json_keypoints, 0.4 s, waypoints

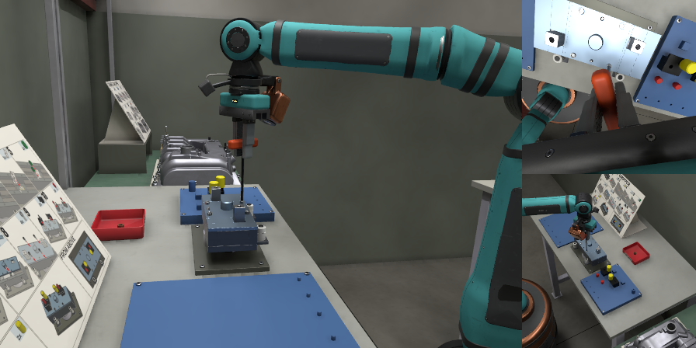R 549 -110 1083, 0 0 -100, 72 -69 0, 17. Camera 450 753 1241, 7 -97 -23, -100 -8 3
{"arm": {"points": [549.4, -110.0, 1202.9, 535.7, -97.5, 1082.9, 562.7, -123.3, 1082.9]}}

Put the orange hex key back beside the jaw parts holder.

{"arm": {"points": [558.5, -125.6, 1229.5, 549.6, -121.7, 1109.5, 567.4, -130.9, 1109.5]}}
